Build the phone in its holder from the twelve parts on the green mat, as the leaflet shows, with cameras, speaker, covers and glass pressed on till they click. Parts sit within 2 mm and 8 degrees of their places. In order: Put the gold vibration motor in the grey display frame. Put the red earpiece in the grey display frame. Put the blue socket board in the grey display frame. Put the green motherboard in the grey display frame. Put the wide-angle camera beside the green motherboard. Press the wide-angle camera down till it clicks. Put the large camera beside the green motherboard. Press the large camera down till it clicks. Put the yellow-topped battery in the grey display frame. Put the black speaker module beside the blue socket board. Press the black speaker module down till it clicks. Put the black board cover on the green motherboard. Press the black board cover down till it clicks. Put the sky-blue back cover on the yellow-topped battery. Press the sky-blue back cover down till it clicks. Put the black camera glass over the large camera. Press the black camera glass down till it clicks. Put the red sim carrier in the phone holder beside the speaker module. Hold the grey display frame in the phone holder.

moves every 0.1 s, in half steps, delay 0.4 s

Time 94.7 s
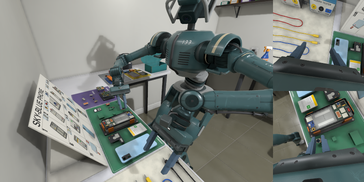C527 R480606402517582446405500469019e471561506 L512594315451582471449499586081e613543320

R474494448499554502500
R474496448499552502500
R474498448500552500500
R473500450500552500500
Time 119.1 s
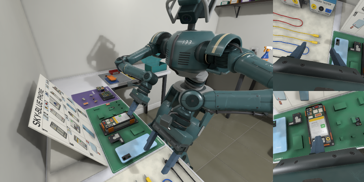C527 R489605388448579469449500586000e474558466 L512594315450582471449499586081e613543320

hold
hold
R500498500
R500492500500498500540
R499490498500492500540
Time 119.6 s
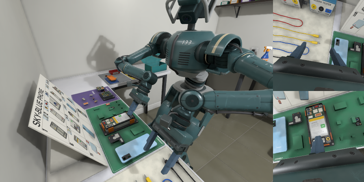C527 R489605388449580469448500586000e474558466 L512594315450582471449499586081e613543320

R498494493500482500540
R493496481499468502540
R488496469499456502540
R484498462500452500534
R486498456498450499500e489478517
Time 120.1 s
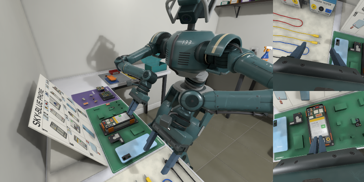C527 R488604388450581468446500584009e474557467 L512594315451582471449499586081e613543320

R485498454498448499500e490476514
R483500453500448500500e491476508
R483502453500448500500
R483502451498448499500
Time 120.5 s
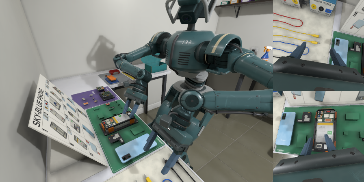C527 R486603382461580455424499565045e471554471 L512594315451582471449499586081e613543320

R483502451498448499500
R483502453498448499500
R484502456498448501500
R484504456499448502500
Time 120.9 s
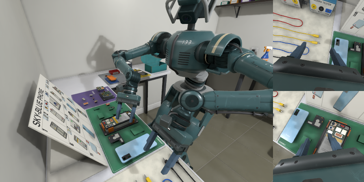C527 R483603372481580444405499531061e469549473 L512594315451582471449499586081e613543320

R485508458500450500500
R488510463498452499500
R491512474498458501500
R494512484498466501500
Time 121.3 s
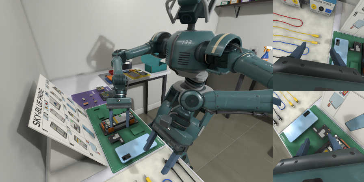C527 R479604361504580440400500493061e471547468 L512594315451582471449499586081e613543320

R498510491500476500500
R499506498500486500500
R500504500499494502500
hold
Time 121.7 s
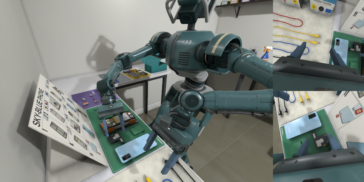C527 R476606353524580445408500460061e477552456 L512594315451582471449499586081e613543320

hold
R500500500500500500500
hold
hold
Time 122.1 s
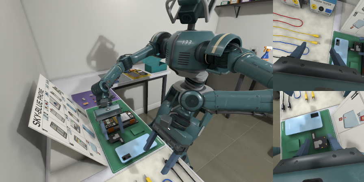C527 R475607352531579448414500449061e481553452 L512594315451582471449499586081e613543320

R498506499
R498512499
R500514500
R500514500
R498510499
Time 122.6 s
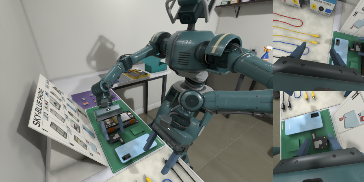C527 R475608352531579448414499449061e481553452 L512594315451582471449499586081e613543320

R498506499
R500502500
hold
R500500500500500500497
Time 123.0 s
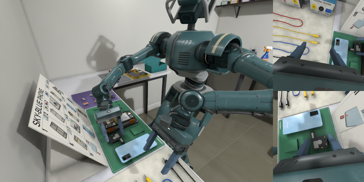C527 R475611352531579448414500449061e482554451 L512594315451582471449499586081e613543320

hold
hold
R500500500500500500497
hold
R500500500500500500497
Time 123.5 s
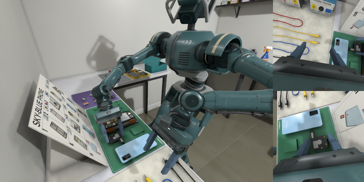C527 R475611352531579448414500449061e482555451 L512594315451582471449499586081e613543320

hold
R500500500500500500497
hold
hold
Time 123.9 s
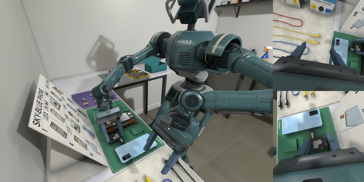C527 R475611352531579448414500449055e482555451 L512594315451582471449499586081e613543320

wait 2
R500494500
R498488501
R496480505
R494474513
R483470537
R471470560
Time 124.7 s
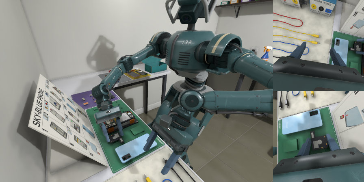C527 R475610352531579448414500449053e482554451 L512594315451582471449499586081e613543320

R464478571
R467490569
R474500559
R480506546
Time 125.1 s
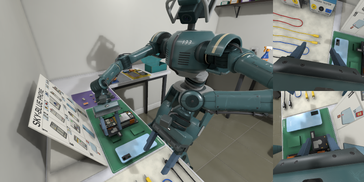C527 R472605358531580448414499449053e478552456 L512594315450582471449499586081e613543320

R485508529
R492510514
R498508506
hold
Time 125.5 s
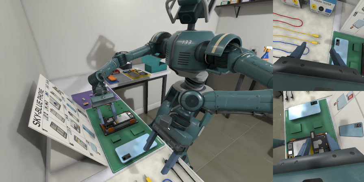C527 R466603372531579448414499449053e471552471 L512594315450582471449499586081e613543320

R500500500
hold
hold
hold
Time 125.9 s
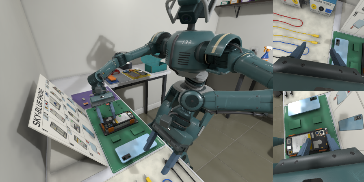C527 R464604375531579448414500449053e470553474 L512594315451582471449499586081e613543320

hold
R500502500
R500504500
R500504500
R500504500
hold
R501500498500500500505
hold
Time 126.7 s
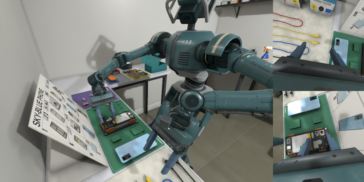C527 R464605375531579448414500449053e470553474 L512594315451582471449499586081e613543320

hold
hold
hold
hold
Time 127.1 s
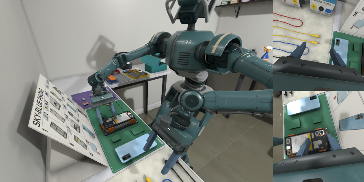C527 R464605375531579448414500449058e470553474 L512594315451582471449499586081e613543320

R500498500
R500494500
R501494502
R505498506
hold
R501502502
hold
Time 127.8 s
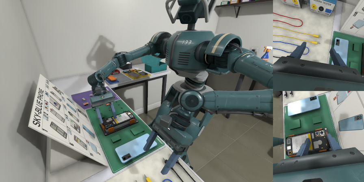C527 R464604375531579448414500449058e470553474 L512594315451582471449499586081e613543320

R499500502500500500460
R500500500500500500460
R500500500500500500460
R500500500500500500460
hold
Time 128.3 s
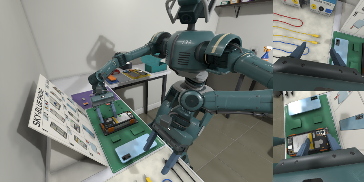C527 R465604375531579448414500449058e470553475 L512594315451582471449499586081e613543320

hold
hold
hold
hold
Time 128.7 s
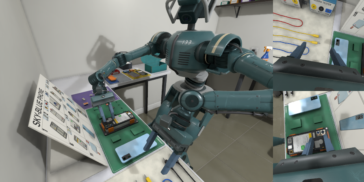C527 R465604375531579448414500449030e470553475 L512594315451582471449499586081e613543320

hold
R500502500
R500508500
R500514500
R500518500
R500524500
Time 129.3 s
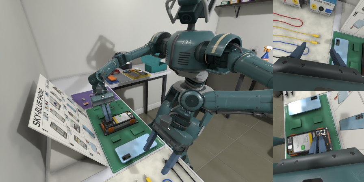C527 R465604375531579448414500449005e470553475 L512594315451582471449499586081e613543320

R500532500
R500534500
R500536500
hold
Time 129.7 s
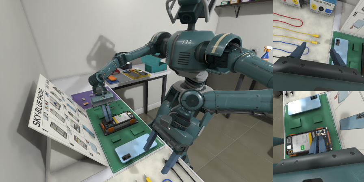C527 R465605375531579447414499449005e470553475 L512594315450582471449499586081e613543320

hold
R500532500
R500522500
R501514498
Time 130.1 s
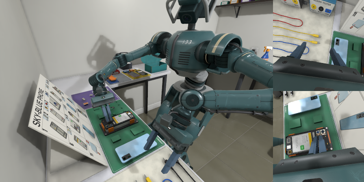C527 R465606376531578446414499449006e470554475 L512594315450582471449499586081e613543320

R501508498
R501504498
hold
hold
hold
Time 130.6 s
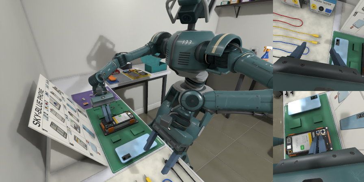C527 R465606376531579447414500449006e470554475 L512594315450582471449499586081e613543320

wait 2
R500498500
R500492500500502500517
R497488503500508500500
R494488513500520500500
R485488537502536501500
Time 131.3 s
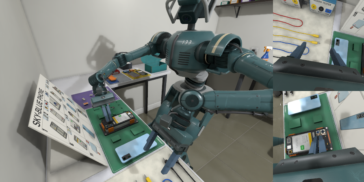C527 R465605375531579448414500449005e470553475 L512594315450582471449499586081e613543320

R478488560502548501500
R473488577502554501500e485466598
R470488587502558501500
R467490595502558499500
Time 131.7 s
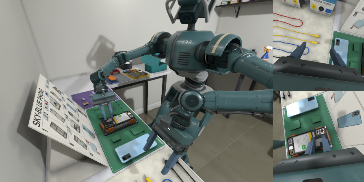C527 R464603378525579445409500458022e469552478 L512594315451582471449499586081e613543320

R469490597501558498500 L499500502
R466490598501558498500 L492504512
R466492598502556499500 L483512528
R466494600502556499500 L471522548
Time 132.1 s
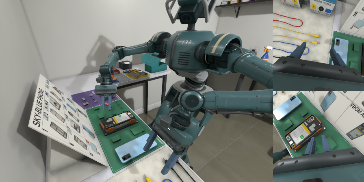C527 R458600395500580440400499498022e466545499 L512594315450582471449499586081e613543320

R466494598502558499500 L462528564e444522500
R467496597502558499500 L457532573e437526502
R469496591502558499500 L458530571e433530507
R474496580501556498500 L463526562
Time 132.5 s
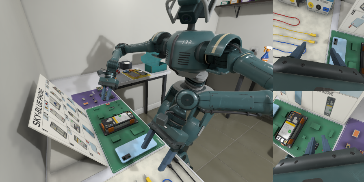C527 R451598417476581446408499540022e469543518 L509596319450582471449499586081e611544320

R479496565501550498500 L471520548
R485498542501538498500 L480514532
R494500519502524499500 L489510517
R498500506 L495506509
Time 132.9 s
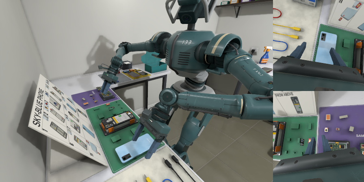C527 R444596437456581462434499575022e474541531 L500602334451582471449499586081e598550320

R500500500500502500500 L499502504500500500500
hold
R500500500
hold
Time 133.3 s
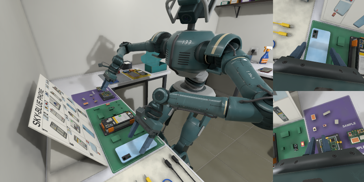C527 R442596445449582474454499589022e476542533 L496605340451582471449499586081e590554322

hold
L500506500
L500512500
L500514500
L500512500
L500508500
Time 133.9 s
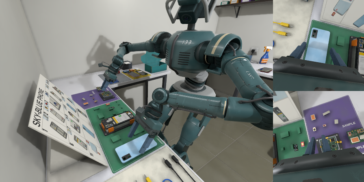C527 R442596445449582474454500589022e476542533 L496605340451582471449499586081e590554322

L500506500
hold
hold
L500500500500500500497
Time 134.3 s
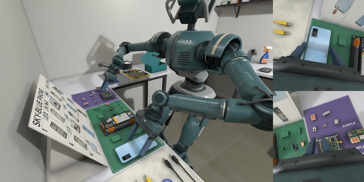C527 R442596445449582474454500589022e476542533 L496608340451582471449499586081e590555322

hold
L500500500500500500497
hold
L500500500500500500497
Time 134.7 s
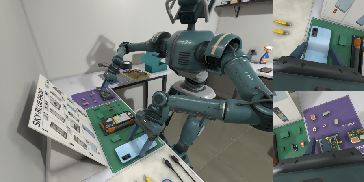C527 R442596445449582474454500589022e476542533 L496609340451582471449499586080e590556323

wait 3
L500494500
L499490502
L496482507
L488478519
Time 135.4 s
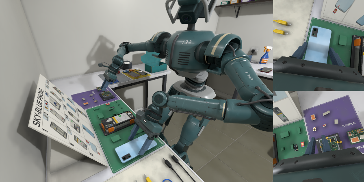C527 R442596445449582474454500589022e476542533 L496609340451582471449499586074e590556323

L475476541
L465478561e439504515
L459482573e427506522
L457488575e424510529
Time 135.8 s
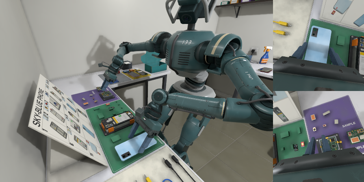C527 R442596445449582474454500589022e476542533 L496606341451582471449499586074e589555323

L457494575e425512536
L457496575
L457500573
L461502568
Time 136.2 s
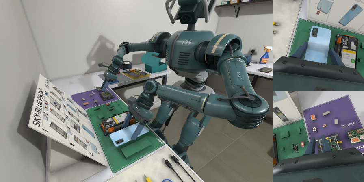C527 R442596445449582474454500589022e476542533 L488602355451582471449499586074e578556326

L469504555
L475504543
L483506528
L491506516
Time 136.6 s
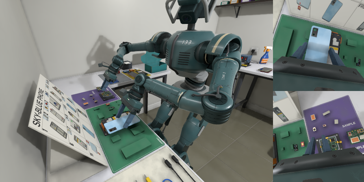C527 R442596445449582474454500589022e476542533 L478601371451582471449499586074e562559334

L496504507
hold
hold
hold
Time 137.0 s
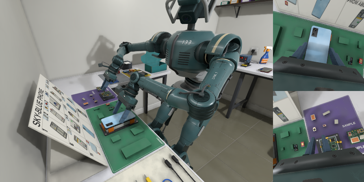C527 R442596445449582474454500589022e476542533 L474602379451582471448499586074e553561341

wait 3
L500502500
L502504501
L502506501
L500504500499500502500
hold
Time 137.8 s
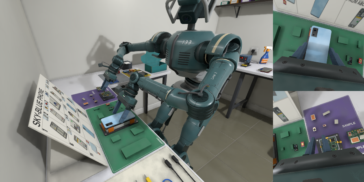C527 R442596445449582474454500589022e476542533 L473603380451582471449499586074e553561342

L500500500500500500504
hold
hold
hold
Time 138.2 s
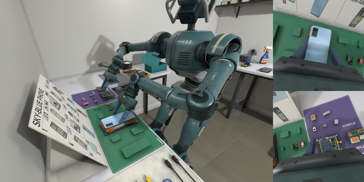C527 R442596445449582474454500589022e476542533 L473603380450582471449499586074e553562342

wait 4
L500494500
L500488500
L498490499
hold
hold
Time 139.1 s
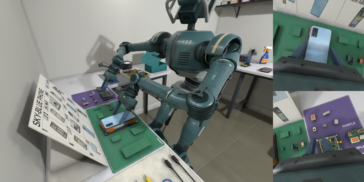C527 R442596445449582474454500589022e476542533 L473603380450582471449499586078e553561342

L500500500500500500462
hold
hold
hold
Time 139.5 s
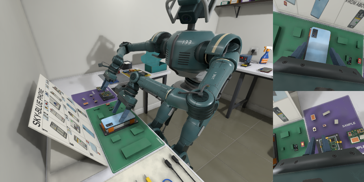C527 R442596445449582474454500589022e476542533 L473602380450582471449499586078e553561342

hold
hold
L500502500
L500506500
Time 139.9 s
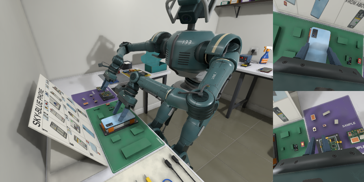C527 R442596445449582474454500589022e476542533 L473602380450582471449499586056e553561342

L500512500
L500516500
L500522500
L500528500
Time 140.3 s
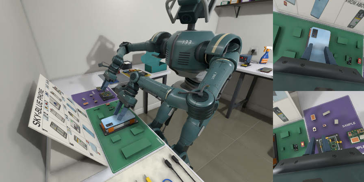C527 R442596445449582474454500589022e476542533 L473602380450582471449499586040e553561342

L500534500
L500536500
L500536500
hold
